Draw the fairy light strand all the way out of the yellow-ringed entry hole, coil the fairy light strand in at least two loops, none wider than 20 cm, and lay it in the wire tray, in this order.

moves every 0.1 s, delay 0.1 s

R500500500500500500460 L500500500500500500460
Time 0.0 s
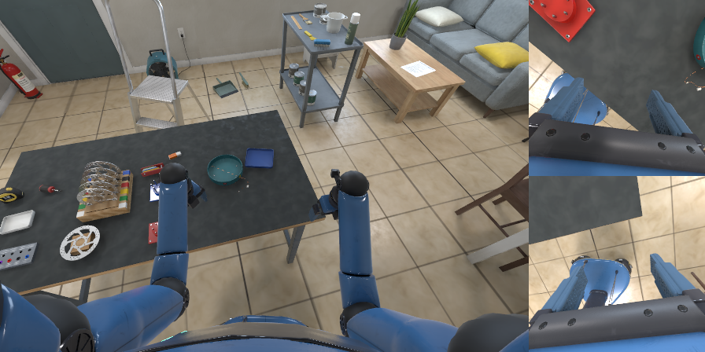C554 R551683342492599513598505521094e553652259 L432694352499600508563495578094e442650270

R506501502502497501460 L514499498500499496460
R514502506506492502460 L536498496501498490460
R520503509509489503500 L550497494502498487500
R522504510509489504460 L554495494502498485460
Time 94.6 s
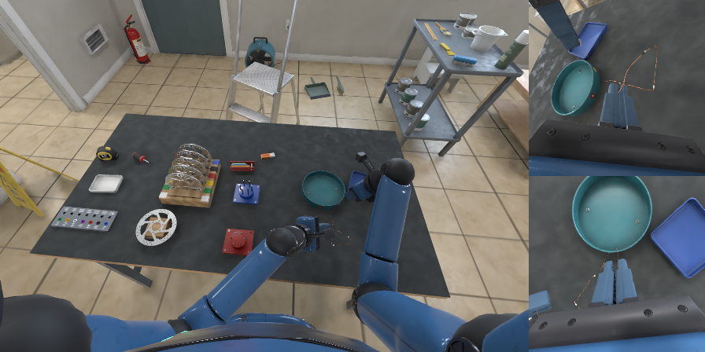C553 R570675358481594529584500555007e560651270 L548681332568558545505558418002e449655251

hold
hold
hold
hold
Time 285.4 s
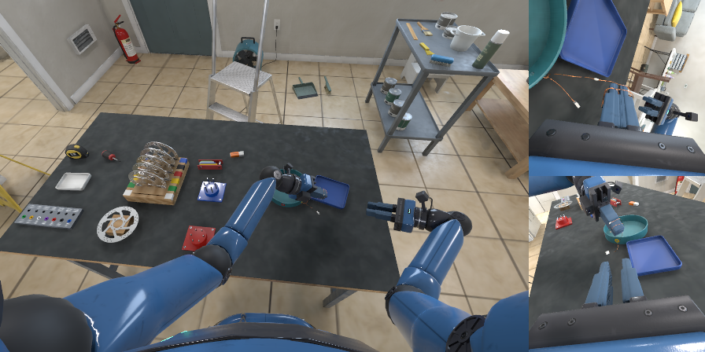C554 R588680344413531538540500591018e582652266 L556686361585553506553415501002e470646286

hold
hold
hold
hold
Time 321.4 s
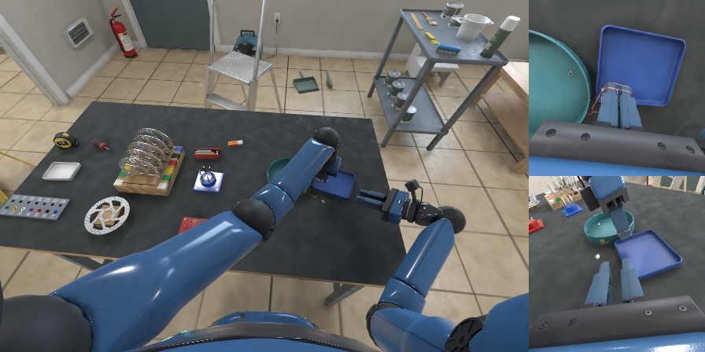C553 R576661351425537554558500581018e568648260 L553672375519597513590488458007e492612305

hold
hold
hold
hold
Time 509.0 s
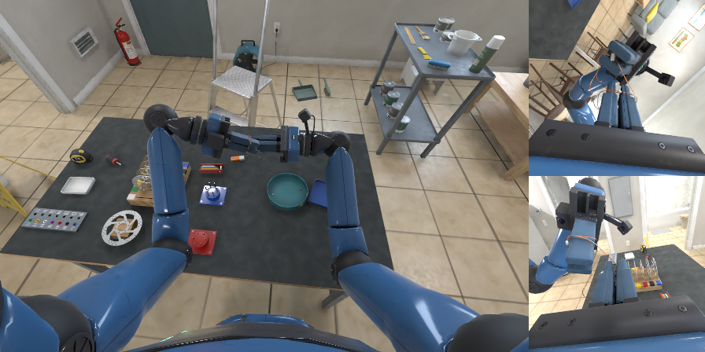C553 R488613365400504507507500600008e550639286 L494607355594535497533415542007e442637295

hold
hold
hold
hold
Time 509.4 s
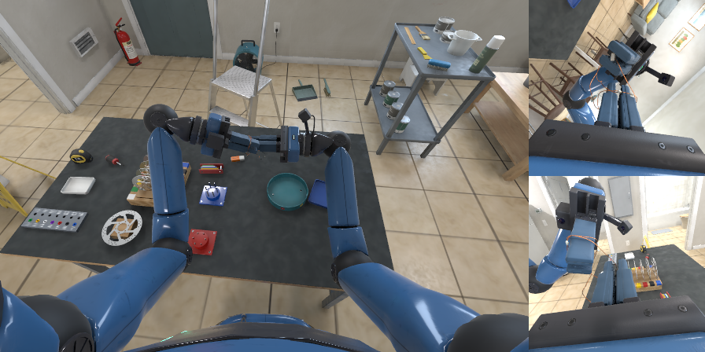C553 R488613365400504507507500600008e550639286 L494607355594535497533415542007e442637295

hold
hold
hold
hold
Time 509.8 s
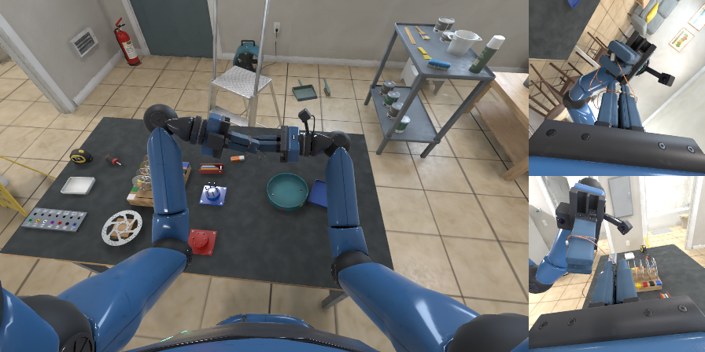C553 R488613365400504507507500600008e550639286 L494607355594535497533415542007e442637295

hold
hold
hold
hold
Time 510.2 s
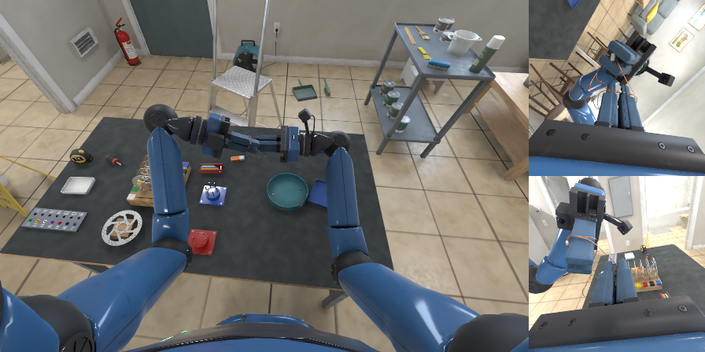C553 R488613365400504507507500600008e550639286 L494607355594535497533415542007e442637295

hold
hold
hold
hold
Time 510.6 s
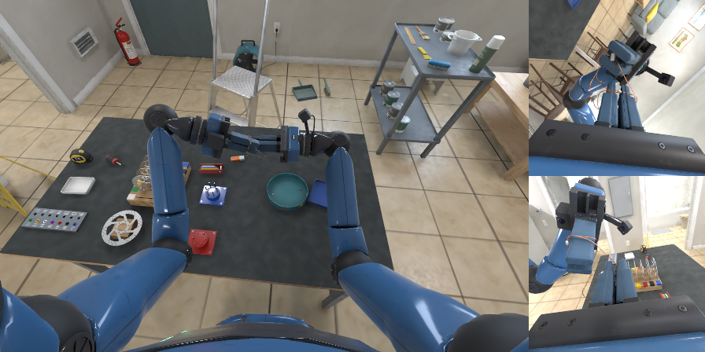C553 R488613365400504507507500600008e550639286 L494607355594535497533415542007e442637295

hold
hold
hold
hold
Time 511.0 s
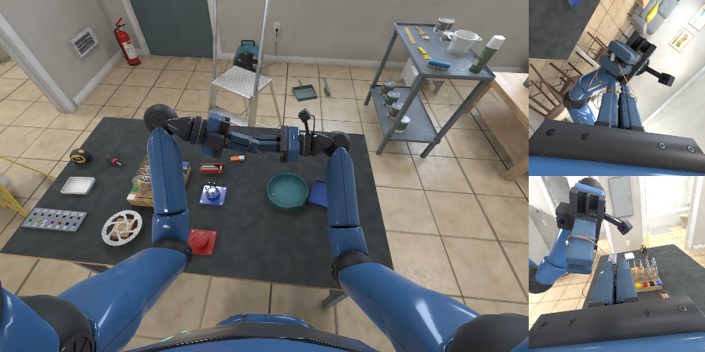C553 R488613365400504507507500600008e550639286 L494607355594535497533415542007e442637295

hold
hold
hold
hold
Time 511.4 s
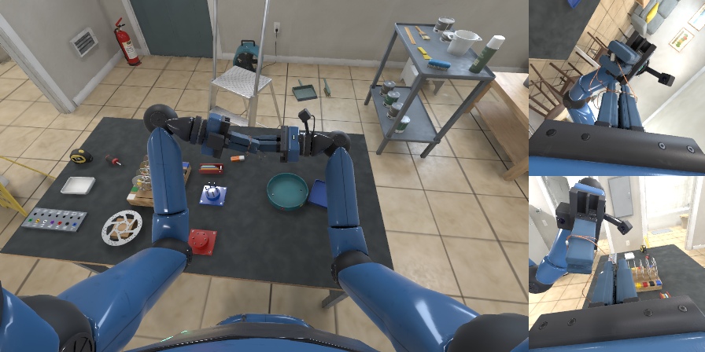C553 R488613365400504507507500600008e550639286 L494607355594535497533415542007e442637295

hold
hold
hold
R500500499500500500510
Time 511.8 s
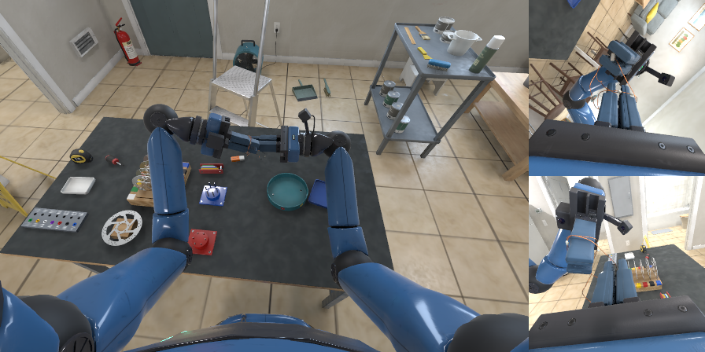C553 R488613365400504507507500600008e550639286 L494607355594535497533415542007e442637295

hold
hold
hold
hold
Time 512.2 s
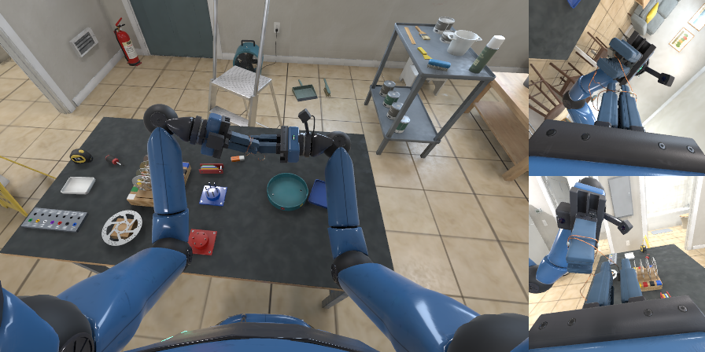C553 R488613365400504507507500600018e550640286 L494607355594535497533415542007e442637295

hold
hold
hold
hold
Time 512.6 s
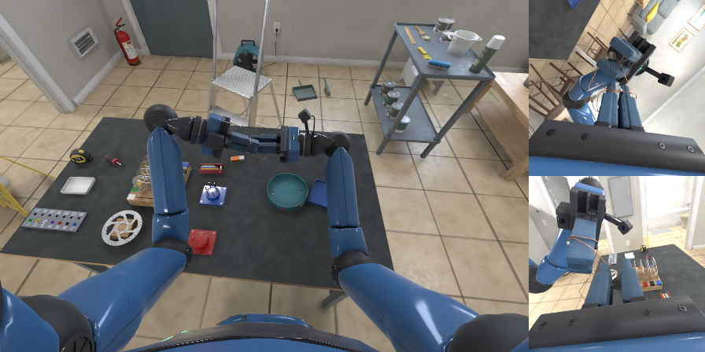C553 R488613365400504507507500600018e550640286 L494607355594535497533415542007e442637295

hold
R503498500
R510495499
R515492500
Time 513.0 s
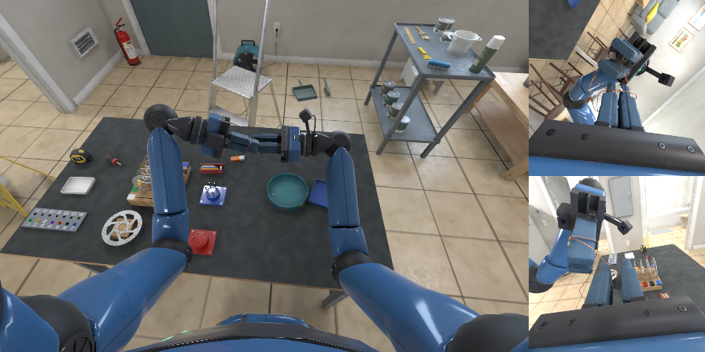C553 R489613365400504507507500600018e550639286 L494607355594535497533415542007e442637295

R516492502
R516494504
R517496505
R517497504
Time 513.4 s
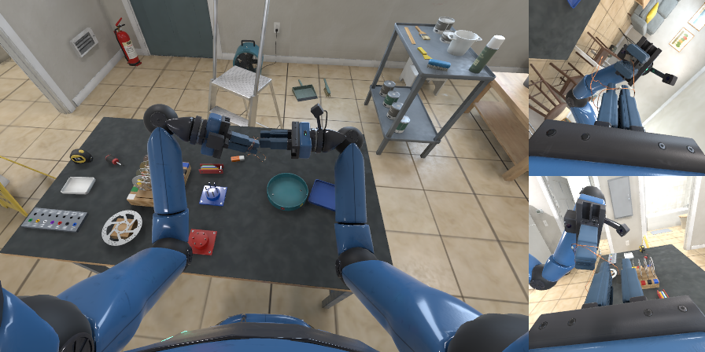C553 R496610366400504507507500600018e553639288 L494607355594535497533415542007e442637295

R517499501
R517501499
R518501498
R514501498
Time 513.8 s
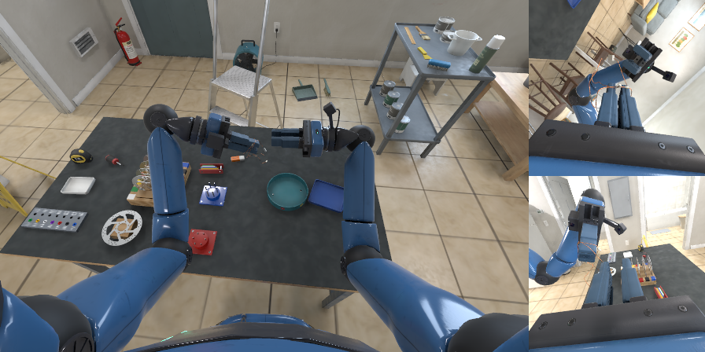C553 R504610367400504507507500600018e556638289 L494607355594535497533415542007e442637295

R507500499
hold
hold
hold
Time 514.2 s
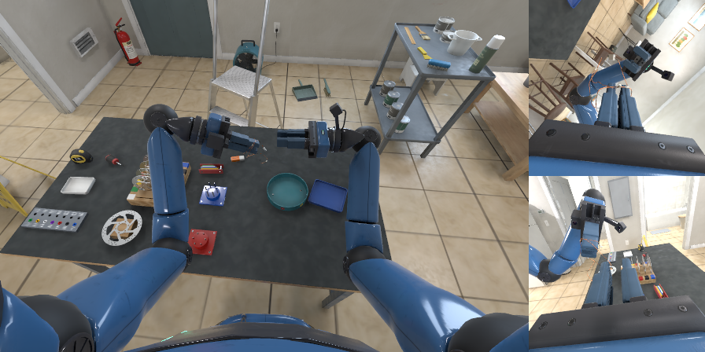C553 R507610366400504507507500600018e557638289 L494607355594535497533415542007e442637295

hold
hold
hold
hold
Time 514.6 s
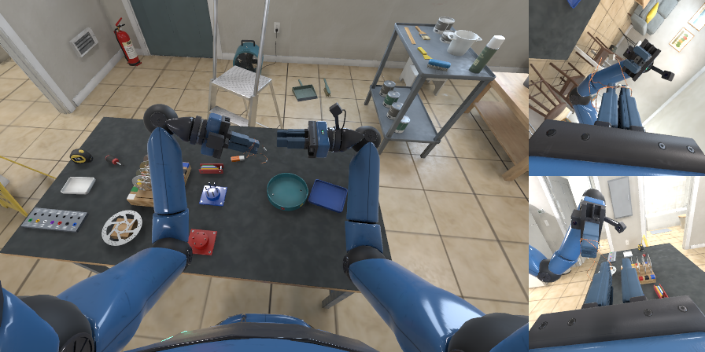C553 R507610366400504507507500600018e557638289 L494607355594535497533415542007e442637295

hold
hold
hold
hold
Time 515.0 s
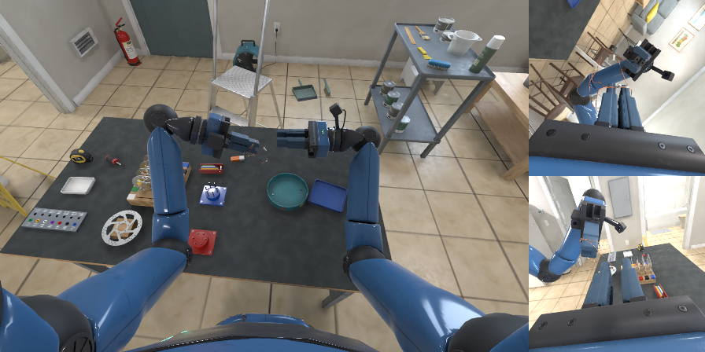C553 R507610366400504507507500600018e557638289 L494607355594535497533415542007e442637295

hold
hold
hold
hold
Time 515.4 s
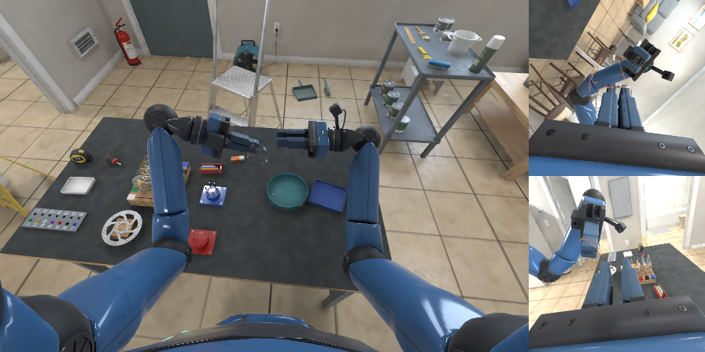C553 R507610366400504507507500600018e557638289 L494607355594535497533415542007e442637295

hold
hold
hold
hold
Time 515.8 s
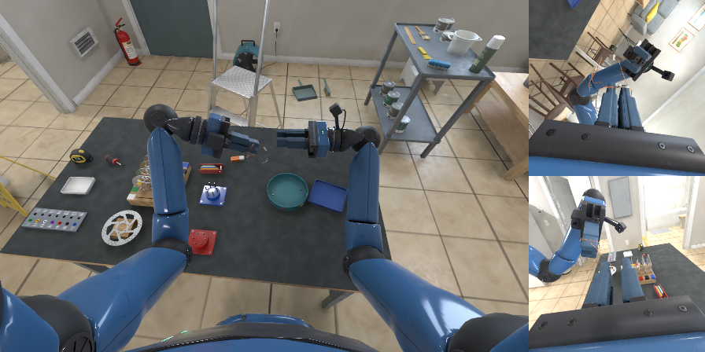C553 R507610366400504507507500600018e557638289 L494607355594535497533415542007e442637295

hold
hold
hold
hold
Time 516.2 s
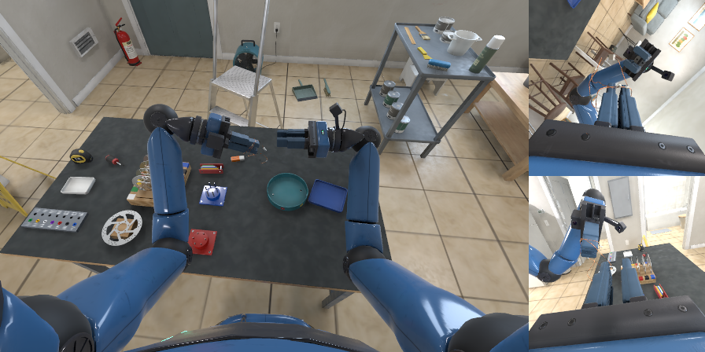C553 R507610366400504507507500600018e557638289 L494607355594535497533415542007e442637295

hold
hold
hold
hold
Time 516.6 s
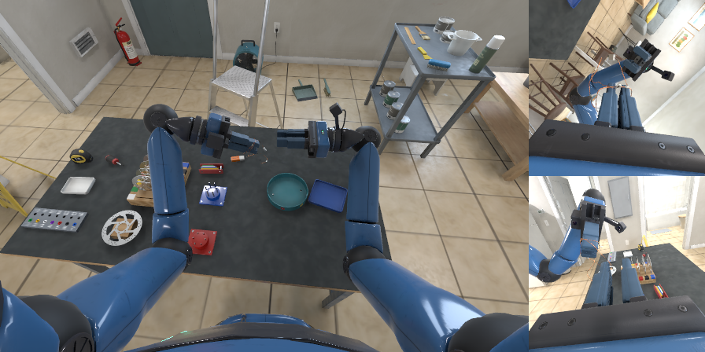C553 R507610366400504507507500600018e557638289 L494607355594535497533415542007e442637295

hold
hold
hold
hold
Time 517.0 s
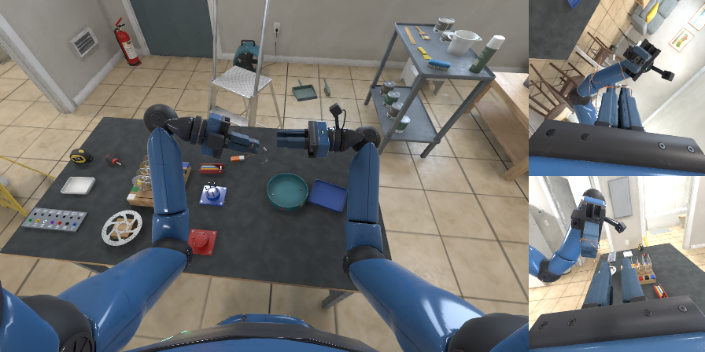C553 R507610366400504507507500600018e557638289 L494607355594535497533415542007e442637295

hold
hold
hold
hold
